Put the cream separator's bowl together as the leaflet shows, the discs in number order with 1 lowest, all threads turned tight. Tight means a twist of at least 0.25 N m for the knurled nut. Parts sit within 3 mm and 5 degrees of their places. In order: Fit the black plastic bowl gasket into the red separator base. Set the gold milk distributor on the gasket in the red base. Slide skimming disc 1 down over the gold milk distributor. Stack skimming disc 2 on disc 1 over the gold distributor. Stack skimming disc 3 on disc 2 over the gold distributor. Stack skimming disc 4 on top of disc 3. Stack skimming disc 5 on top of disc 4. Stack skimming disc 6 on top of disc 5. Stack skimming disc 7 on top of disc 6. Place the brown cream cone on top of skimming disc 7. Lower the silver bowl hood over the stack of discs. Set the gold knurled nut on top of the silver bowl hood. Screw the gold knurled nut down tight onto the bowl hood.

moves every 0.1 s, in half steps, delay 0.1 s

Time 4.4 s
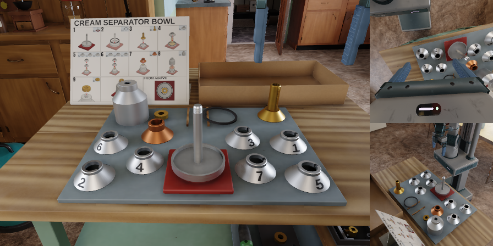C530 R543532346500600500402500518110e580459267

hold
B505500506
B518500520
B534501538
R499502504 B542502548
B539502545
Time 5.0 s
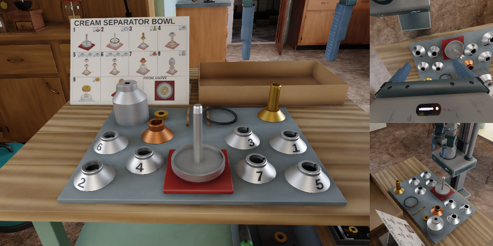C530 R538532353500600500401499511110e580459274

B525501528
hold
R501498497
hold
hold
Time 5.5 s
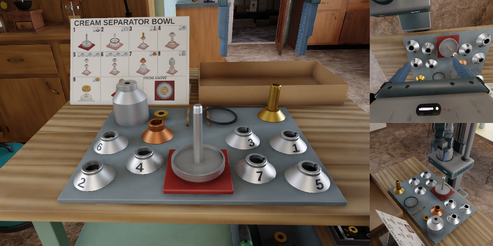C530 R532532358500600500400500504110e579459285

hold
hold
R498506520500500500460
R495514544499502498460
R493528568494514500460
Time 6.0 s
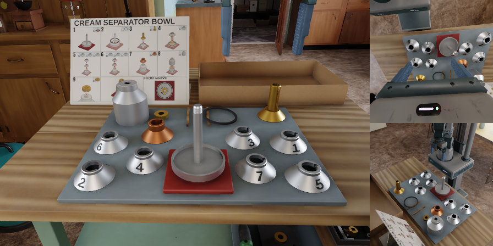C530 R532533361500600500400500504087e578459286

R490542579488530502481
R488552584484544503500
R487556582480550504500
R489556575480554509500
R489556571480558511500
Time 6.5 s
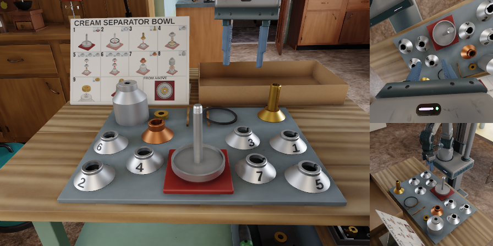C530 R529543380497599489405500532053e567463308

R490554566483558512500
R490554566483558514500
R491554564484558516500
R491554564487556517500
R490556564490556520500
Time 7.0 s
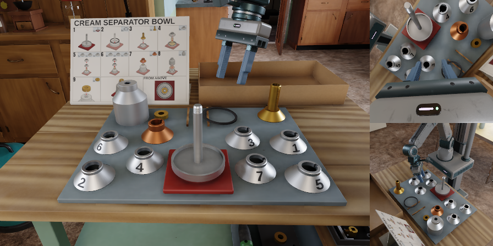C530 R526559399474594479439501579053e562473330

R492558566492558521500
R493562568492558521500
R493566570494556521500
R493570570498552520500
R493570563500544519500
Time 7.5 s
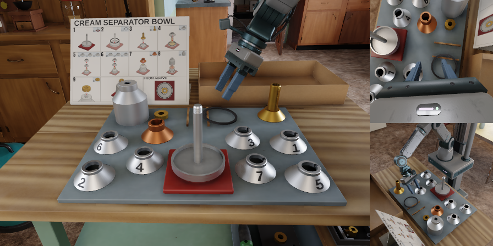C530 R524576417449586492486501599053e564483344

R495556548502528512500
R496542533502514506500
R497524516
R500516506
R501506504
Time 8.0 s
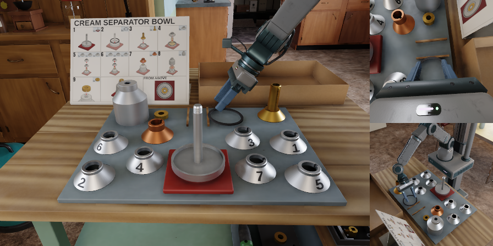C530 R523588427442581502504501600053e566491352

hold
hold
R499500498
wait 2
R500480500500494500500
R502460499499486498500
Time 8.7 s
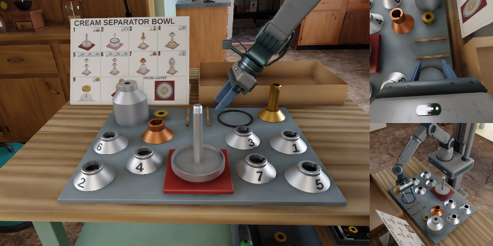C530 R523588427442581502503500600053e566492353

R503446497501466497500
R504444494501448496500
R511448494501440496500
R516458493501438496500
R527482491501438496500
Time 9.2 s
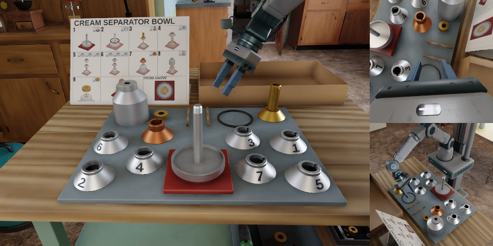C530 R525575426448583481465500594053e566494355

R530510490501438496500
R530532490501438497500
R525542492501438497500
R523546493503440497500
R519548494504446499500
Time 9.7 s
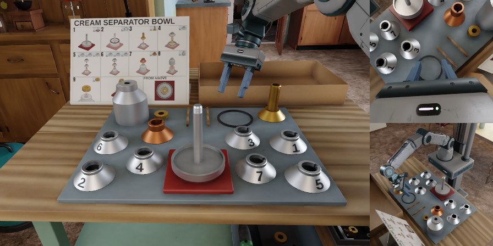C530 R532580424469585458420500560053e565506363

R515542495502458499500
R511536496502470499500
R506526498
R504516499502496499500
hold
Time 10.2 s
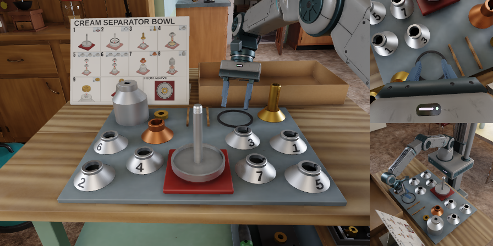C530 R535589423482587453406500535053e562515367

hold
hold
R500500500
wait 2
R502514499
R502528499
R501534497
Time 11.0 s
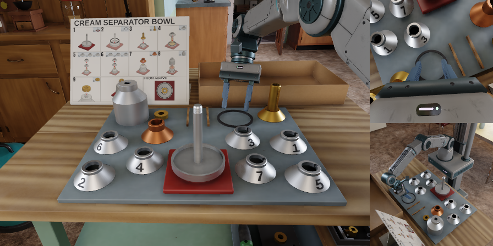C530 R535591423482587454406500535053e562515367

R501528497
R502518499
R500512500
R500506500
R500502500500500500525
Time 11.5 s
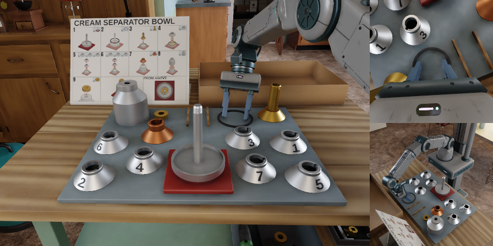C530 R535597422482587453406500535052e562517368

hold
R501502502
hold
hold
hold
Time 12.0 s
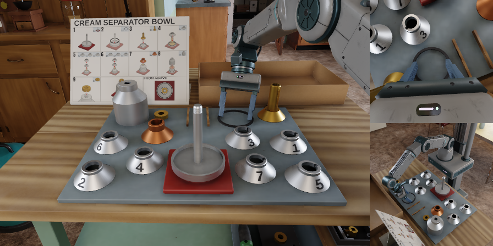C530 R536597423482587453406500535074e562518368

R497480499
R491452499
R477422493500506500500
R460410488500514500500
R444408478500522500500
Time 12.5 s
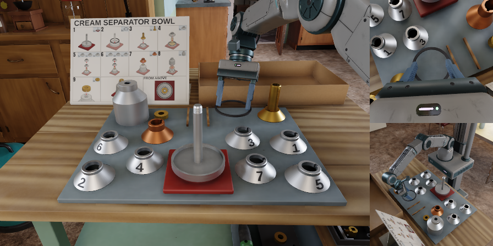C530 R532586422481587454407500538073e562514366

R438412470500528500500e476436457
R435420456500532500500e480426445
R438428445500534500500e490418436
R445436429500536500500
R453444421500536500500
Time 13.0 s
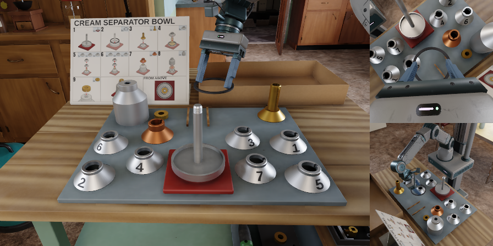C530 R517566413471587460419500559074e558495353

R462452409500536500500
R471460404500534500500
R478466400498534501500
R482474399498532501500
R487482397500528500500
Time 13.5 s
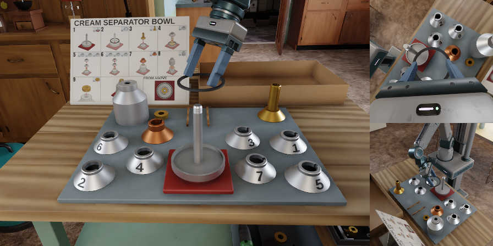C530 R507554386458587472445500584074e561473328

R490490400500522500500
R495500420500514500500
R497510444500508500500
R498514469
R499512485
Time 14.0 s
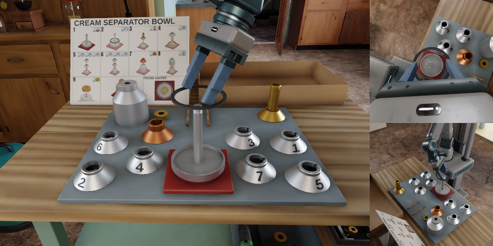C530 R505553366454587480459499591074e567463307

R501508497
R500504500
hold
hold
hold
R500518500
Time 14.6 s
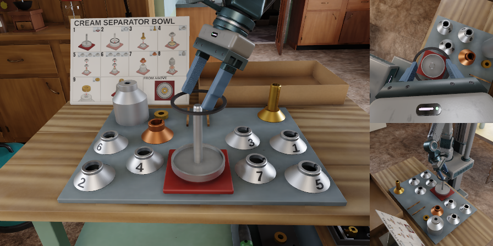C530 R505555365455587480458500591074e567463307

R498540501
R498564501
R498578501
R500586500
R500586500
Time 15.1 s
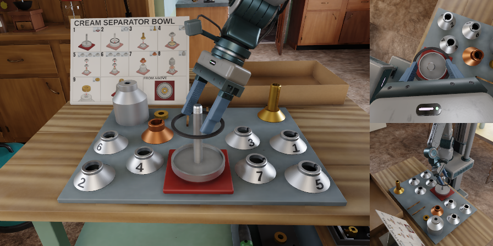C530 R505569365455587479458500591074e564465312

R500578500
R502568499
R502550499500500500500
R502534499
R500522500
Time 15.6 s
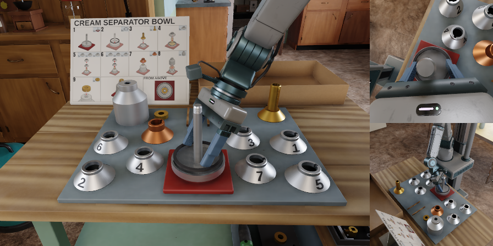C530 R505587365455587479458500591074e560471323

R500514500
hold
R500500500
R500500500500500500490
R500500500500500500490
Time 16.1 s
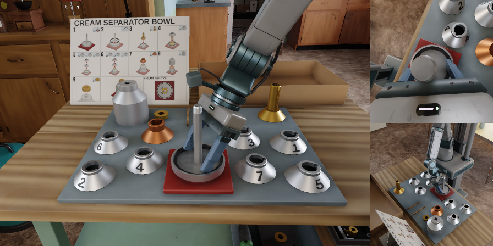C530 R505589365455587479458500591071e559472325

R500500500500500500494
hold
hold
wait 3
R508482506
R521466512
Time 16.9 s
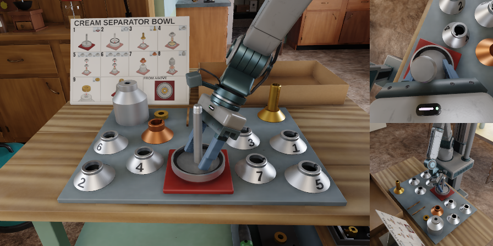C530 R505589365455587479458500591058e559472326

R545458529500508500500
R566460546500518500500
R575462562500530500500
R575464568500540500494
R572468573500548500500
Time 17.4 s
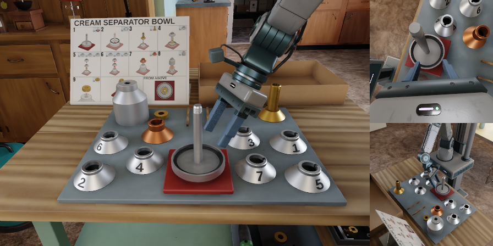C530 R517580374452587485470500595058e565469321

R572472578500554500500
R573474581500558500500
R571476582500558500500
R572476584500558500500
R570478585500558500500
